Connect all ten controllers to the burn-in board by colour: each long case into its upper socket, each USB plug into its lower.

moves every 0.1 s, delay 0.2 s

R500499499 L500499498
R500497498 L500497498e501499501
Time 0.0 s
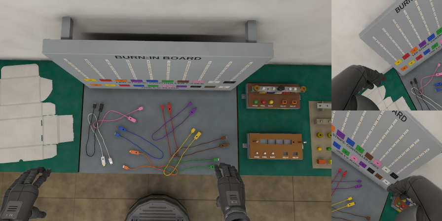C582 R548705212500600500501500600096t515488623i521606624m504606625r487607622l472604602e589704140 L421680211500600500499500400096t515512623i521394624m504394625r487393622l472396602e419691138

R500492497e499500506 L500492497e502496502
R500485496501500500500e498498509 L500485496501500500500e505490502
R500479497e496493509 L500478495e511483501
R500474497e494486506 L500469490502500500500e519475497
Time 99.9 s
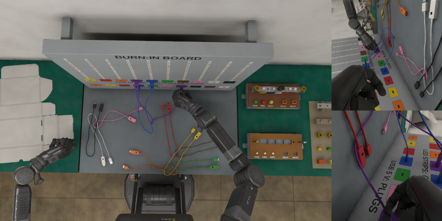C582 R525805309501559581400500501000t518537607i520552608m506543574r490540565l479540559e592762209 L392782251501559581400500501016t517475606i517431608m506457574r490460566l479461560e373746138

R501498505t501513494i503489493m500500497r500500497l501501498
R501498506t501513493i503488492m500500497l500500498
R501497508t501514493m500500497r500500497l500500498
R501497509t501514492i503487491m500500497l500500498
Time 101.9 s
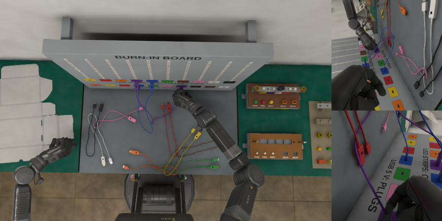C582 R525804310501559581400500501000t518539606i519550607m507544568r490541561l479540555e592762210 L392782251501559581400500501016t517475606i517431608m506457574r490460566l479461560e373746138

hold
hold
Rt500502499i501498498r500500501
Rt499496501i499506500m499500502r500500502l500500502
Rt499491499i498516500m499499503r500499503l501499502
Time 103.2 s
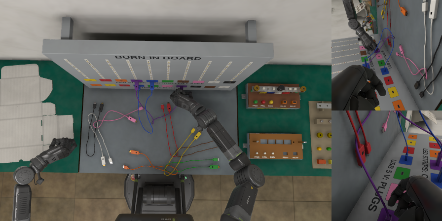C582 R525804310501559581400500501016t517525607i517569608m506544574r490540566l478539560e592762210 L392782251501559581400500501016t517475606i517431608m506457574r490460566l479461560e373746138

R515485474498501504500
R518482470496502508500
R519480470495503512500
R520480471494503515500
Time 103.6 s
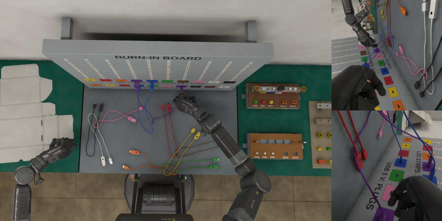C582 R529799302499560580400497502016t517525607i517569608m506544574r490540566l478539560e598761204 L392782251501559581400500501016t517475606i517431608m506457574r490460566l479461560e373746138

R521480473493503516500
R522480476492503517500
R523479478492504518500
R523480479493504518500
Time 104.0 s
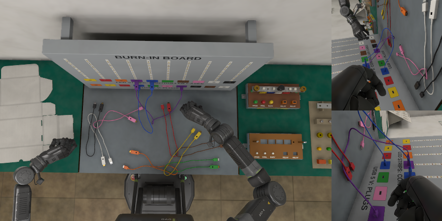C582 R538791289489566574403475508016t517525607i517569608m506544574r490540566l478539560e613754192 L392782250501559581400500501016t517475606i517431608m506457574r490460566l479461560e373746138

R524478479494504517500
R525478479494503516500
R525477480495502514500
R528483480
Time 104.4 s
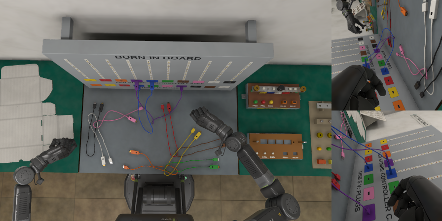C582 R546784281478569569411457515016t517525607i517569608m506544574r490540566l478539560e619749184 L393782250501559581400500501016t517475606i517431608m506457574r490460566l479461560e373746138

R533492479500500499500
R540501478503498491500
R544504476505497486500
R546505475506497484500
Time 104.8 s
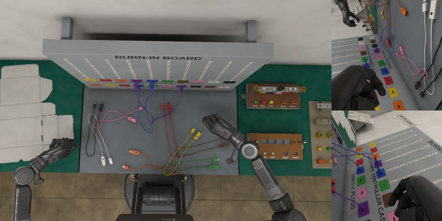C582 R557778273474569568414452517016t517525607i517569608m506544574r490540566l478539560e623746171 L393782250501558581400500501016t517475606i517431608m506457574r490460566l479461560e373746138

R546505474506496482500
R545505475506496482500e504482467
R544505476507496482500e500487467
R543505478507497483500
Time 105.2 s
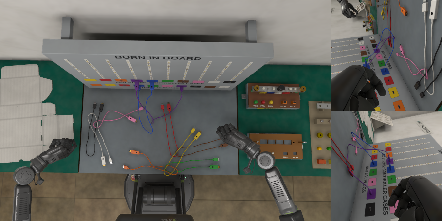C582 R575780263486567573405470509016t517525607i517569608m506544574r490540566l478539560e627739158 L393782250501558581400500501016t517475606i517431608m506457574r490460566l479461560e373746138

R540505479506497485500
R536504481505498488500
R531504484504499490500
R525503487502499493500e494502484
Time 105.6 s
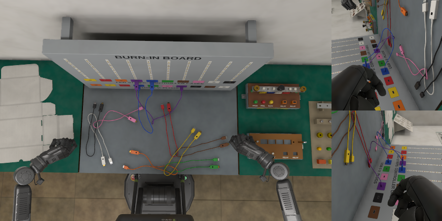C582 R592781254496562578401490502016t517525607i517569608m506544574r490540566l478539560e626736145 L393782250501558581400500501016t517475606i517431608m506457574r490460566l479461560e373746138

R520502490501499495500e496500488
R514501494501500497500e497500492
hold
R502501500
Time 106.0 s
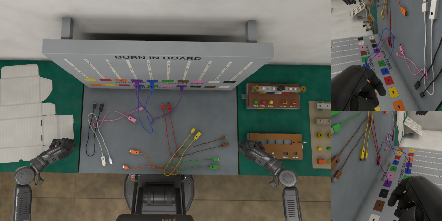C582 R601782249500559581400499500016t517525607i517569608m506544574r490540566l478539560e623738138 L393782250501558581400500501016t517475606i517431608m506457574r490460566l479461560e373746138

hold
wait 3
R499500502
hold
hold
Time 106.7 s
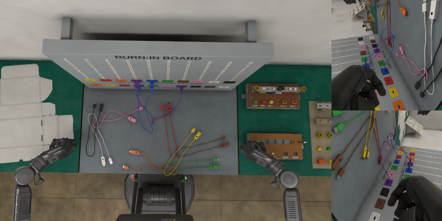C582 R603782248501559581400500501016t517525607i517569608m506544574r490540566l478539560e622738137 L393782250501558581400500501016t517475606i517431608m506457574r490460566l479461560e373746138

hold
B501501500
B506507500
B514518500
B521526500
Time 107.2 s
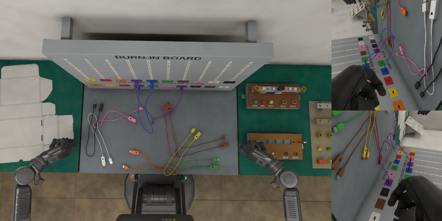C582 R602782248501559581400500501016t517525607i517569608m506544574r490540566l478539560e622738137 L393782250501558581400500501016t517475606i517431608m506457574r490460566l479461560e373746138

R494498505 B520525499
B512514499
hold
hold
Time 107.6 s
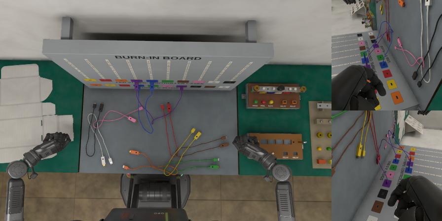C582 R593782256501559581400500501016t517525607i517569608m506544574r490540566l478539560e614738145 L383782258501559581400500501016t517475606i517431608m506457574r490460566l479461560e364746146

hold
hold
hold
hold
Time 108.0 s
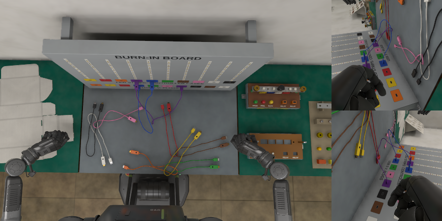C582 R594782256501559581400499501016t517525607i517569608m506544574r490540566l478539560e612738145 L384781258501558581400500501016t517475606i517431608m506457574r490460566l479461560e363746146

hold
hold
hold
hold
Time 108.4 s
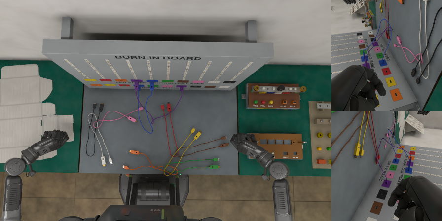C582 R592782257501559581400500501016t517525607i517569608m506544574r490540566l478539560e613738145 L383782259501559581400500501016t517475606i517431608m506457574r490460566l479461560e363746147

hold
Re502496501
Re506487501
Rt500501500e508482502
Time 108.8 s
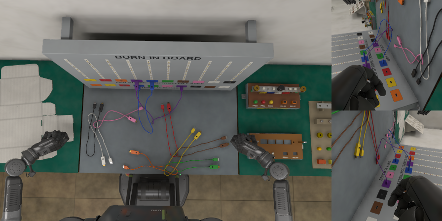C582 R593782256501559581400500501016t517525607i517569608m506544574r490540566l478539560e613738145 L383782258501558581400500501016t517475606i517431608m506457574r490460566l479461560e363746147

R493501502500499500500i500499500 L503505499498501500500
R482502505499498500500t501505498i501495498m500500498r500500499l501500498e506491507 L509514496495501500500
R470504508499497500500t500502499i500498499m499500500r499500500l501500500e507493513 L514523492491502500500
R461505509499495500500t500505499i500496499m500500498r500500499l500500499e509491520 L518529488487504501500
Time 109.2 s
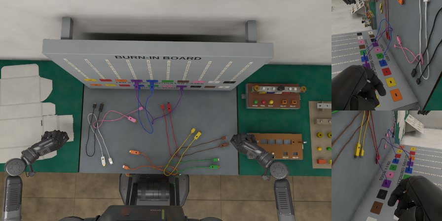C582 R592782256501559581400500501016t517525607i517569608m506544574r490540566l478539560e615733146 L384782258501559581400500501016t517475606i517431608m506457574r490460566l479461560e363746147

R453507511499493500500t500498501i500501501m500500501r500500501l500500501e511489528 L519531483484505501500
R447508512498492500500t500498501e513485539 L519530479481506501500
R449507512498492500500 L515525478482505501500
R457506510498493500500 L511518480484505501500
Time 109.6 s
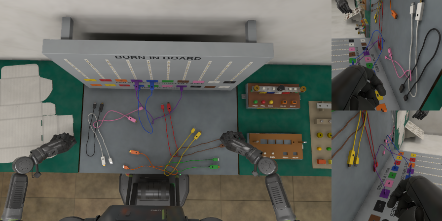C582 R578784259496560580400500495010t517529606i518565607m506543573r490540565l479539559e619730153 L390793253504571570400500506016t517475606i517431608m506457574r490460566l479461560e361742149

R464505508498493500500 L509513481487504501500
R465505507498493500500 L509512482488504502500
R461505508498493500500 L511514480487504502500
R456506510498493500500 L513517479485505502500e491486519
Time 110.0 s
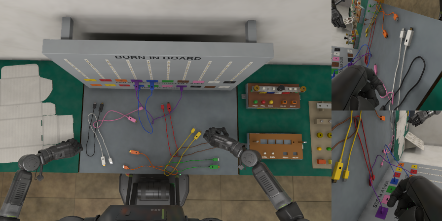C582 R560787263488562578401500485013t517527606i518567607m506543574r490540566l479539560e622726169 L395802244507584553401500512016t517475606i517431608m506457574r490460566l479461560e357737153

R451507512497492500500 L519519481484505503500
R446508513497492499500 L525522484483505503500
R443509514496493499500 L529521490486504503500
R443508513496494499500 L529518498489503502500
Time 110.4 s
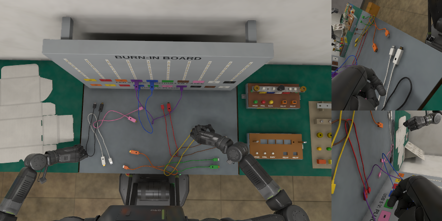C582 R543790266481564574403500476013t517527606i518567607m506543574r490540566l479539560e618737178 L400809235506593536402500518016t517475606i517431608m506457574r490460566l479461560e354732160

R442508512496495499500 L526514503
R441508510497497499500 L522510505497501500500
R442508508497500499500 L514506503
R442508506497501499500
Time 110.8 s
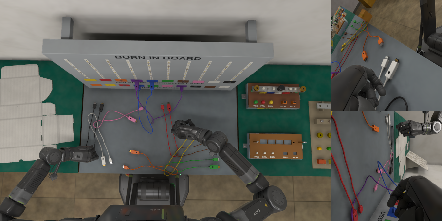C582 R520793271476568569406500467013t517527606i518567607m506543574r490540566l479539560e606754192 L411817233505598521403500522016t517475606i517431608m506457574r490460566l479461560e356740168

R442508505497503499500
R442508504497505499500
R442508503497507500500
R442508502497509500500e440527508
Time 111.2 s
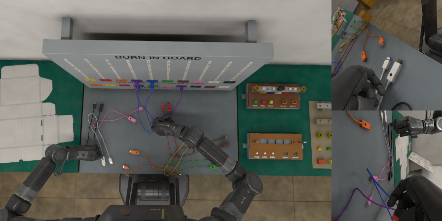C582 R497797273478571566405500468013t517527606i518567607m506543574r490540566l479539560e589767203 L415818234505598520403500523016t517475606i517431608m506457574r490460566l479461560e358744169

R442508502497510500500e436525504
R442508502497510499500e434520501
R442508502497510499500
R442508502498511500500
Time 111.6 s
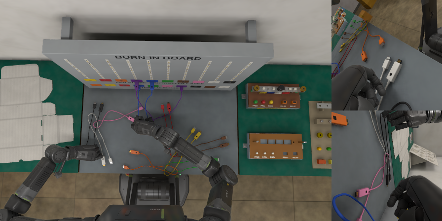C582 R474801274486575565402500479013t517527606i518567607m506543574r490540566l479539560e566777207 L415819234505598520403500523016t517475606i517431608m506457574r490460566l479461560e358744169

R443509502498511500500
R446509502498510500500e448494509
R449509502498509500500e459487518
R456511503499507500500e467484521
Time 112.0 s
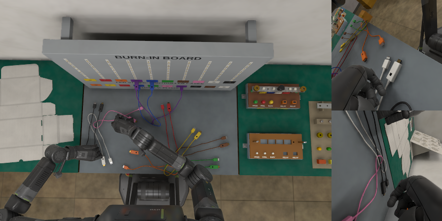C582 R451804275496577563400500493013t517527606i518567607m506543574r490540566l479539560e540781207 L414819234505598520403500523016t517475606i517431608m506457574r490460566l479461560e358744169

R465515502499505500500e472486516
R475519502500504501500e479488511
R485520501500503501500e488491509
R494519500e495493509
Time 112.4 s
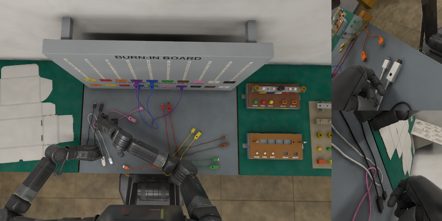C582 R433809276503579562400501504013t517527606i518567607m506543574r490540566l479539560e525776213 L415819234505598520403500523016t517475606i517431608m506457574r490460566l479461560e358744169

R500513500e499496507
R502506501e500498503
Re499499501
hold
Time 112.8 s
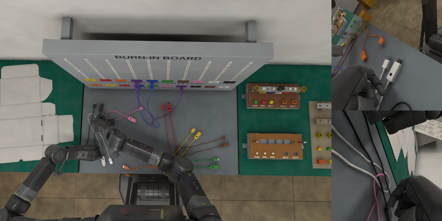C582 R429816276504579562400500506013t517527606i518567607m506543574r490540566l479539560e523773216 L415818234505598520403500523016t517475606i517431608m506457574r490460566l479461560e358744169

hold
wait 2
R502499499
L500499500
R502499499
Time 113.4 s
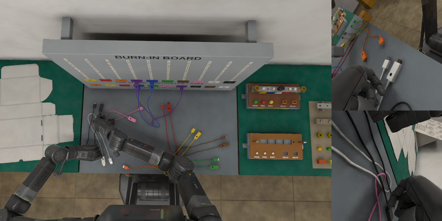C582 R429817276504579562400500506013t517527606i518567607m506543574r490540566l479539560e523773217 L415818234505598520403500523016t517475606i517431608m506457574r490460566l479461560e358744169

R502499500500501500500
hold
hold
R500504500 L501503500t500496500i500504500
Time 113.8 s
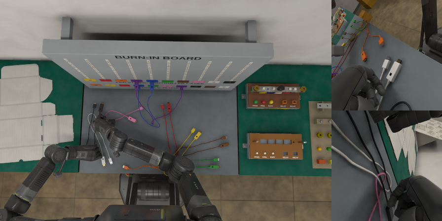C582 R429817276504579562400500507013t517527606i518567607m506543574r490540566l479539560e523773216 L414818234505598520403500523016t517475606i517431608m506457574r490460566l479461560e358744169

R500509500e498497504 L502507499t500495500i500505500
R500512500e499496506 L502510499i501505500
R501511501e500496506 L502510500i501504500
R501511500e499497504 L501509501t500498500
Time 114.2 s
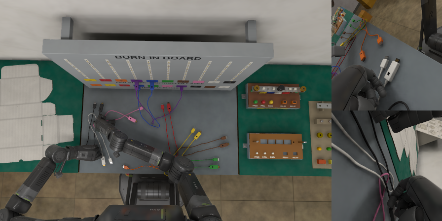C582 R429819276504579562400500507013t517527606i518567607m506543574r490540566l479539560e523773216 L414820233505598520403500523011t517472607i517435608m506457574r490460566l479461560e358745169

R501509500e499497504 L500507500i500502500
Re499498502 L501504500
Ri500501502 Lt501498498i501504498m500500499r500500499l500500499
Ri499502502 L500502500t501493497i501508497m500500497r500500497l501500497
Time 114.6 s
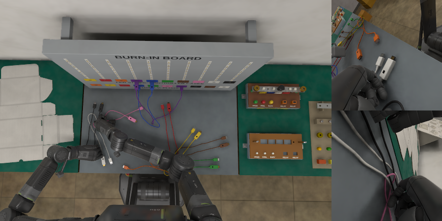C582 R429822276504578562400499507013t517527606i518566606m506543574r490540566l479539560e523772219 L415824234505598520403500523007t517469607i518438607m506457574r490460566l479461560e359747169

R502505500499500499500 Lt501491496i501509496
Lt500501501i499496502m500500502r500500501l500500501
Ri499502502 Li498492504m500500502l500500502
Ri499503503 Li498490505m500500502
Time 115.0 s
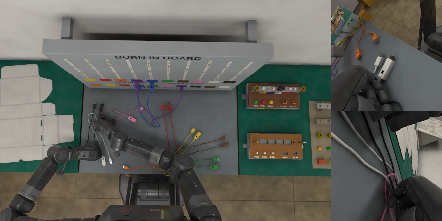C582 R429822276503579562400499507013t517527606i517566607m506543574r490540566l479539560e523771219 L415824233505598520403500523000t518462603i519446604m506457572r490460564l479461558e360748169

Lt499500502i499498504
Lt500497501i500502502
Lt500496501i500503502
Ri499504503 Lt500496500i500504501
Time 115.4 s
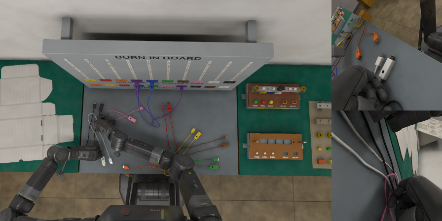C582 R429822276503579562400499507013t517527606i517566607m506543574r490540566l479539560e523771219 L415824233505598520403500523002t517466606i518441607m506457574r490460566l479461559e359747169

Li500504501
Lt500498500i500504501
Lt500498500i500504500m500499501
Ri499504503 Lt500497500i500504500
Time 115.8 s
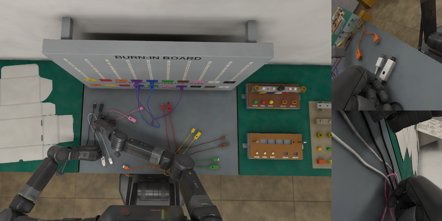C582 R429822276503579562400499507013t517527606i517567607m506543574r490540566l479539560e523771219 L415823233505598520403501523000t517462606i519445608m506457574r490460566l479461559e360747169

L499502501t500496500i500504500
Ri499505503 L499499501t500496500i500504500
L500495501t500496500
L500490501t500499499i500501500
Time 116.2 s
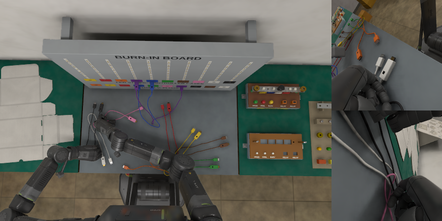C582 R429822276503579562400499507013t517527606i517566608m506543574r490540566l479539560e523771219 L415823233505598520403500523000t517460607i519447608m507456574r490460566l479461559e359747169

L501486501t501493495i501506496m500500498r500499499l500500499
L501489501t502488492i502511493m500500497r500500497l500500497
Ri499506503 L501495501t502485490i503513491m500500497
Lm500500497r500500497l501499497
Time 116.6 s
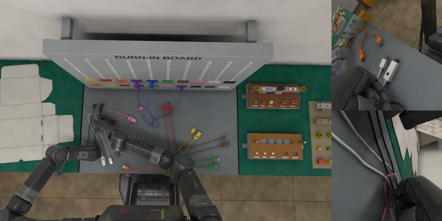C582 R429822276503579562400499507013t517527606i517566607m506543574r490540566l479539560e523771219 L414820233505598520403500523000t517460607i519448608m507456573r490460565l479461559e358745169

Lm500500497r500500497l501499498
Lm500500497l501499498
Ri499506503 Lm500500497r500500497l500500498
Ri499507503 Lm500500497l500500498
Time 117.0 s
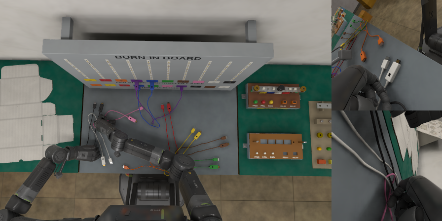C582 R429822276503579562400499507013t517527606i517566607m506543574r490540566l479539560e523771219 L415819233505598520403500523000t517459607i519448608m507456569r491460561l479460555e358744169

L500500502m500500497r499500497l500500498
Lm500500497r499499498l500499498
Lm500500497
Lm500499498r500499499l500499499
Ri499507503 Lr500499499l500499499
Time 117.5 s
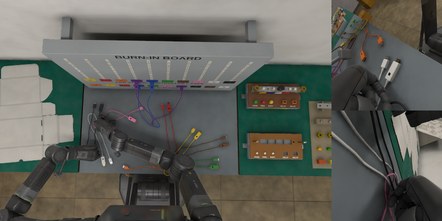C582 R429822276503579562400499507013t517527606i517567607m506543574r490540566l479539560e523772219 L414819234505598520403500523000t517459607i519448608m507456565r490460558l479459552e358745169

Lm500499499
L501496499t503481487i504517488r500498499
L501491496t503480486i504517487
L500483497
L500475501i504518486
